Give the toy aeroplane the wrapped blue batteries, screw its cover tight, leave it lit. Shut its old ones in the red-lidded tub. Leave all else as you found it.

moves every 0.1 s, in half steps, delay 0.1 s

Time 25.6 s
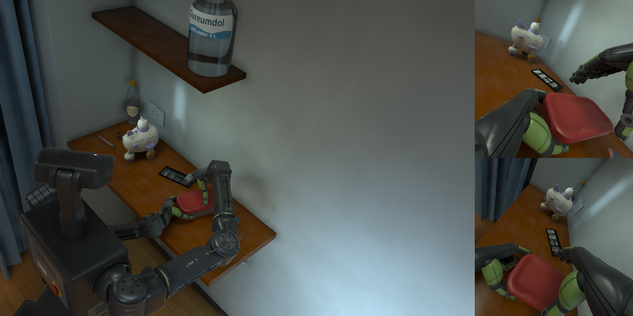C539 R506795553500600500456500590096t513479618i523615619m503614620r486616616l469614595e526761459 L496813546581542541545500411069t516496624i523411625m506413625r489457556l478458551e402828513

R498532498
R500540498
R500536498i500500499
R500530498 Lt504444484
R498526498
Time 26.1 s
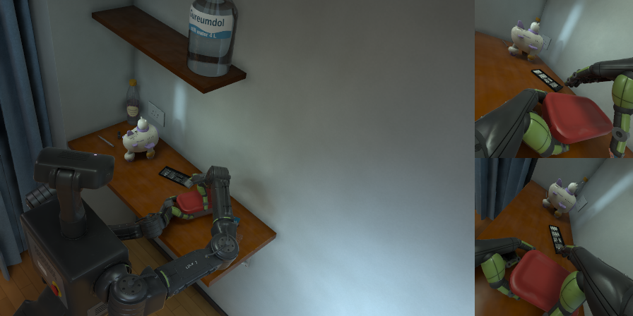C539 R506803553500600500456500590096t515472614i521621615m504622616r488622612l471618591e525766459 L496813546581542541545500411069t516496624i523411625m506413625r489457556l478458551e402828513

R500518498
hold
hold
Rt501502501i500498502m500498502r500498502l500499501
Rt501505503i500495504m500495504r500496503l500496503
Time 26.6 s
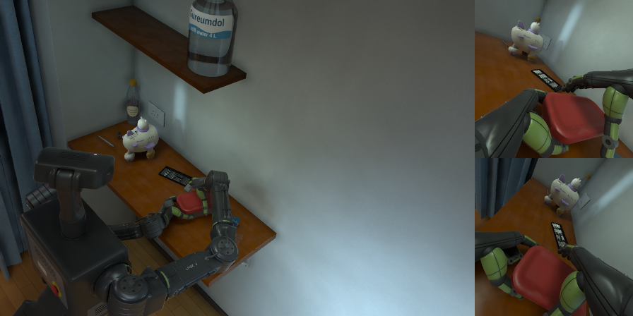C539 R506807553500600500456500590096t515472614i521621614m504622616r488622612l471618591e525768458 L496813546581542541545500411069t516496624i523411625m506413625r489457556l478458551e402828513

Ri500495504r500496503
Ri500493504m500494503r500495503l500496503
Rt500502501i500493504m500494503r500495503l500498503
Rt500502501i500493504m500495503r500496503l500496504
Rt500502501i500495503m500496503r500496503l501494505
